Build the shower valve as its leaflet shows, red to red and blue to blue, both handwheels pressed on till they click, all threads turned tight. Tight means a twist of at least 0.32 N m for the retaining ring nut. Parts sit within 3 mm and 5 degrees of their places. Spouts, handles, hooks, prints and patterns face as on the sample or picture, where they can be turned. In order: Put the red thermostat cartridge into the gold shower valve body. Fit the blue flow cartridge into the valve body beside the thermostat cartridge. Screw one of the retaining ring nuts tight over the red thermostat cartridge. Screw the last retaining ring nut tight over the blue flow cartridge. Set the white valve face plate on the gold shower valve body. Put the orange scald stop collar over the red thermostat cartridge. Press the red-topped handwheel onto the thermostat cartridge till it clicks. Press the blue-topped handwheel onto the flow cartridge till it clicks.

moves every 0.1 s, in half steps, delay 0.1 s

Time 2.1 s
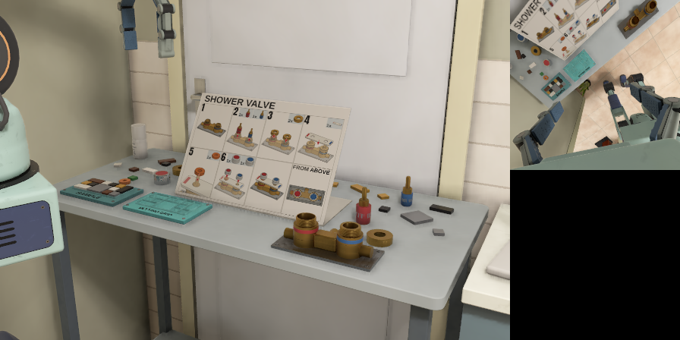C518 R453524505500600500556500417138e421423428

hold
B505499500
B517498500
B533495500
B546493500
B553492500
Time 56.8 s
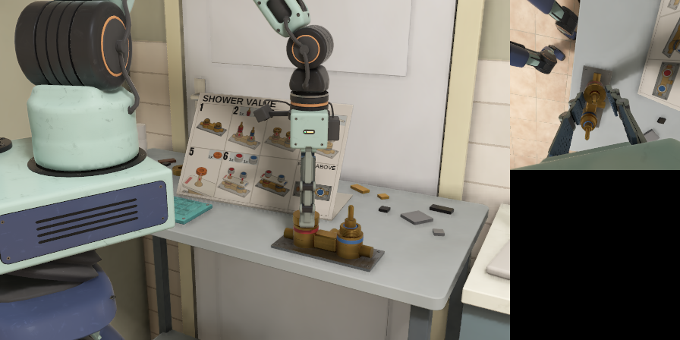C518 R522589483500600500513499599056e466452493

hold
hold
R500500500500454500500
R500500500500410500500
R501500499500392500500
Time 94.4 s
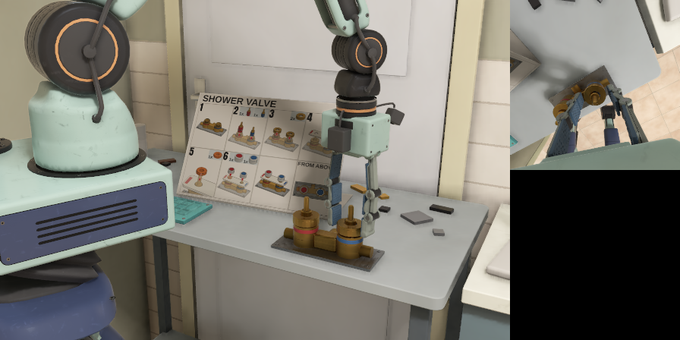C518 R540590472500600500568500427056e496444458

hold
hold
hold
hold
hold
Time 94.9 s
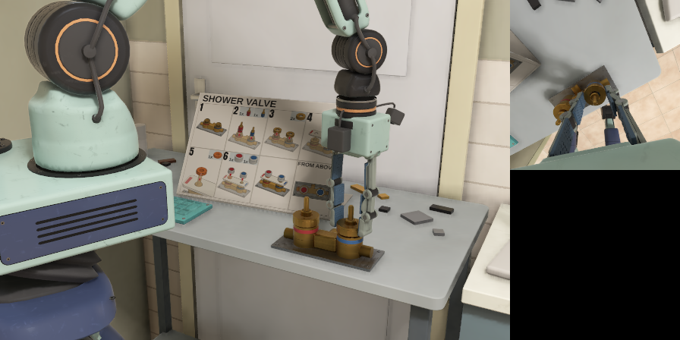C518 R540590472500600500568500427046e496444458

R500500500500500500504
hold
hold
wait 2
R500500500500542500500
R500500500500586500500
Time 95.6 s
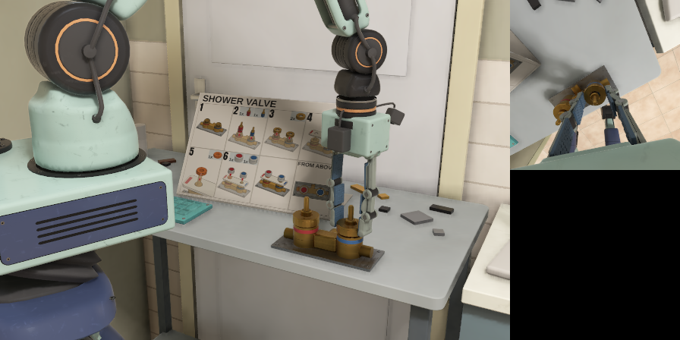C518 R540590472500600500565500424046e496444459

R500500500500604500500
R500500500500606500500
R500500500500606500500
R500500500500604500500
R500500500500602500500
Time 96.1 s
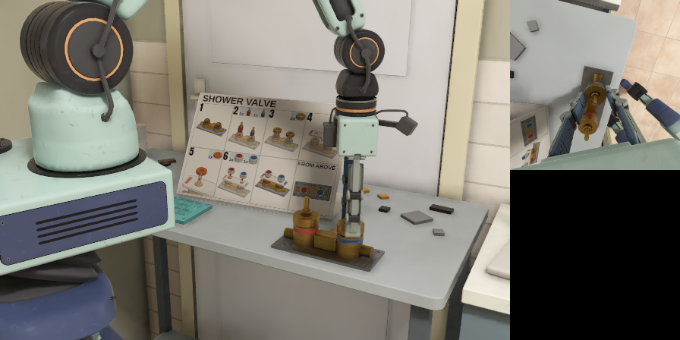C518 R540590472500600499474499403046e491446469

R500500500500602500500
R500500500500604500500
R500500500500606500500
R500500500500604500500
R500500500500604500500e479518543
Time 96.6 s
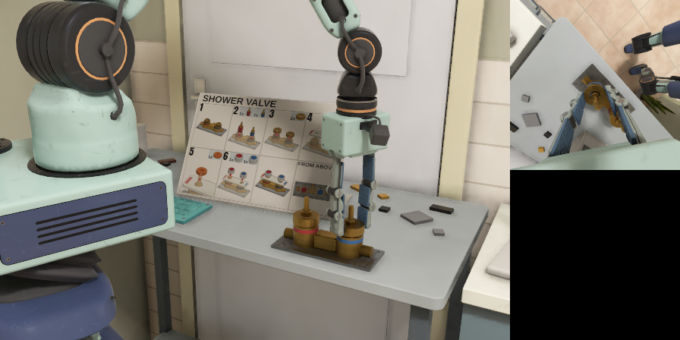C518 R540590472500600500406500467046e487449478

R500500500500604500500
R500500500499604499500
R500500500499602501500
R500500500499604501500
R500500500500604500500
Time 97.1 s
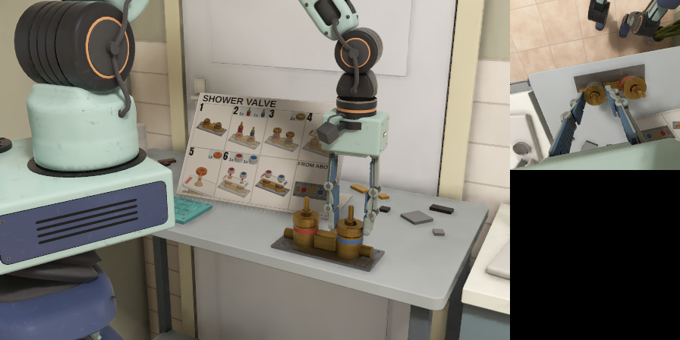C518 R540590472500600500420500559046e482455488

R500500500500606500500
R500500500500604500500
R500500500500598500500
R500500500500580500500
R500500500499554501500e488520522
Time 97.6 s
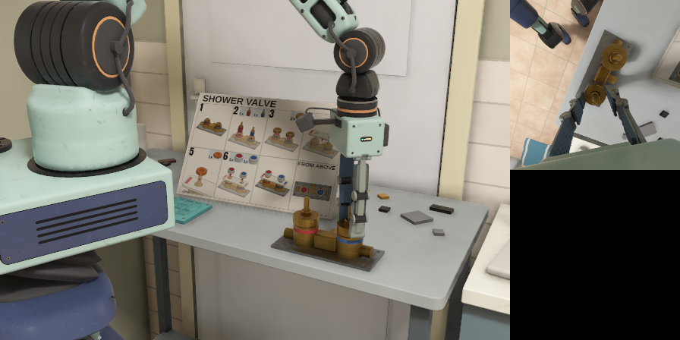C518 R540589472500600500500500600046e479461495

R499502499499530501500
R500502500500518500500
R500502500500510500500
hold
hold
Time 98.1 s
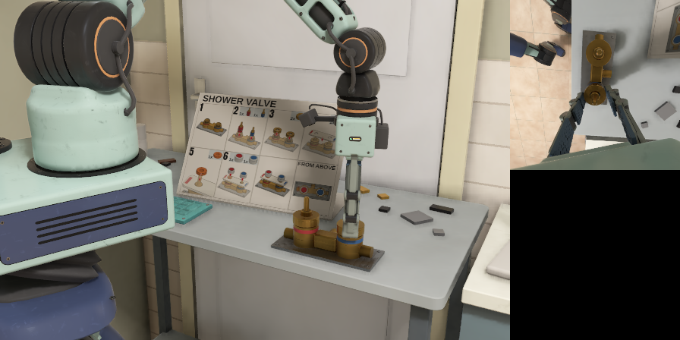C518 R540589472500600500519500598046e478463497

R500502500500506500500
R500502500500510500500
hold
R500500500500504500500
hold
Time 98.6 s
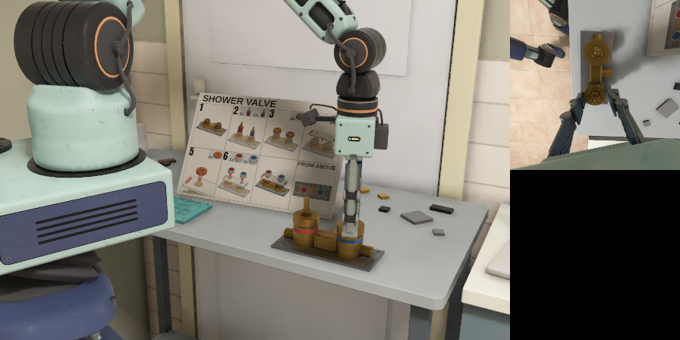C518 R540589472500600500523500597046e477463498

hold
R500500500500502500510
hold
hold
hold
R500500500500480500500
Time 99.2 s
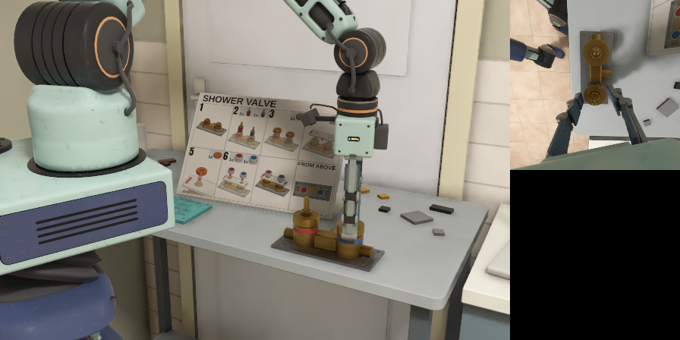C518 R540589473500600500524500597056e477463498

R500500500500442500500
R500500500500416500500
R499500499500406500500
R500500500500406500500
R500500500500406500500
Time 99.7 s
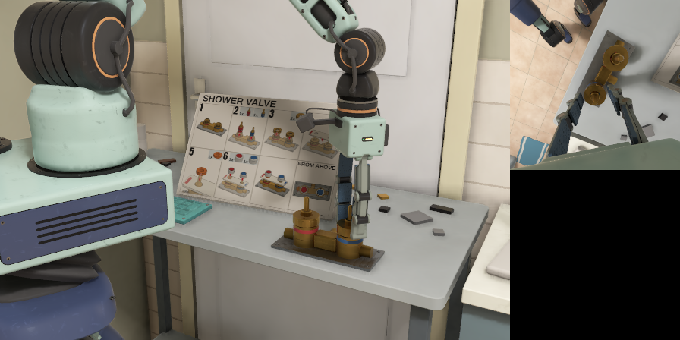C518 R540590472500600499462501592056e481457491

R500500500500408500500e512480475
R500500500500408500500
R500500500501428499500
R500500500501464499500
hold
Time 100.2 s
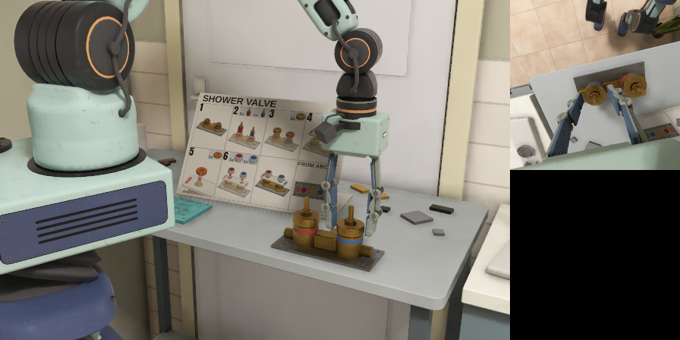C518 R540590472500600499409501541056e483453485

hold
R500500500500502500483
hold
hold
hold
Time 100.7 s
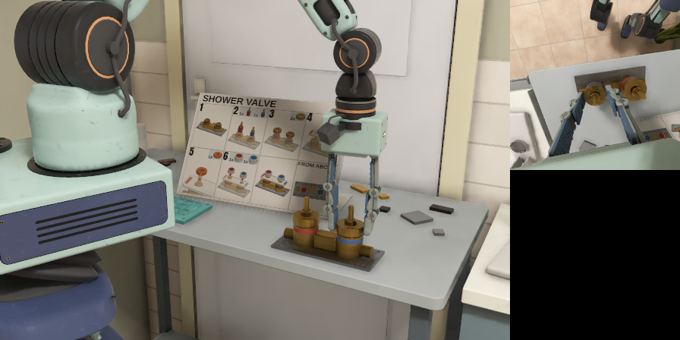C518 R540590472501600499409501540046e483453485

hold
hold
hold
hold
R500500500499540501500
R500500500499582501500
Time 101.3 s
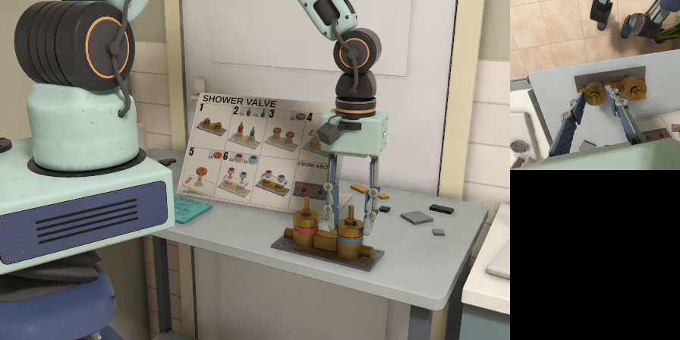C518 R540590472500600499413500549046e483454487

R500500500500492500500
hold
hold
hold
hold
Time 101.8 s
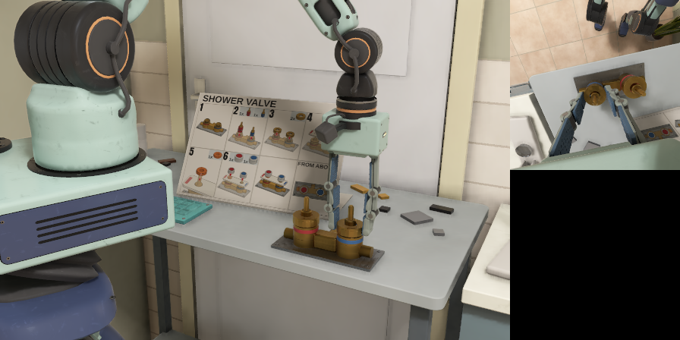C518 R540590472500600499411500546045e483453486

R500500500500518500500
R500500500500534500500
R500500500500540500500
R500500500500538500500
R500500500500534500500
